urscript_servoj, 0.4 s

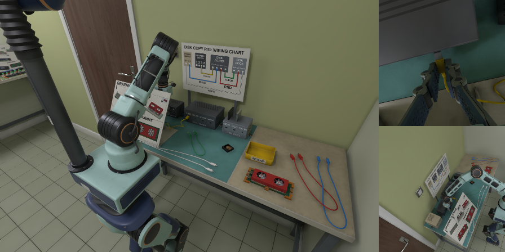R joints 3 50 40 89 -38 54 48, 543 220 908, 1 0 -100, 1 -100 0, 13. Torso joints 382. Base. Camera -301 -499 1527, 70 45 -56, 53 -85 -2
servoj([0.0554, 0.8784, 0.7000, 1.5478, -0.6596, 0.9502, 0.8418])
rq_move(232)
set_torso([0.382])
set_base([0.000, 0.000, 0.0000])

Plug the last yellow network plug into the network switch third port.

servoj([0.0590, 0.8831, 0.7005, 1.5293, -0.6560, 0.9618, 0.8278])
rq_move(243)
set_base([0.000, 0.000, 0.0001])
